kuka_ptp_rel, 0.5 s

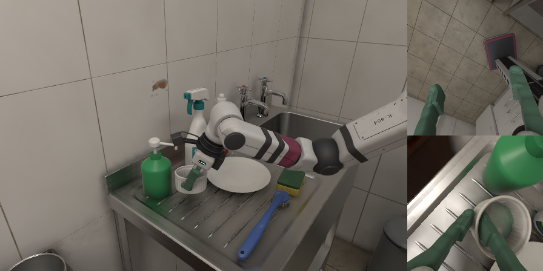R joints 32 27 82 18 -90 22, 569 -398 72, 41 -13 -90, -31 -95 0, 5. L joints 15 135 117 -43 84 -157, 271 287 371, 0 0 -100, 0 -100 0, 100. Torso joints 835. Camera 594 198 499, -10 -89 -44, -99 10 1

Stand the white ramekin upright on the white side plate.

R: PTP_REL {A1 -8.26, A2 3.84, A3 11.52, A4 2.07, A5 -3.14, A6 1.65}
R: GRIP(0.0)
L: PTP_REL {A1 0.21, A2 0.09, A3 0.18, A4 0.10, A5 -0.01, A6 0.13}
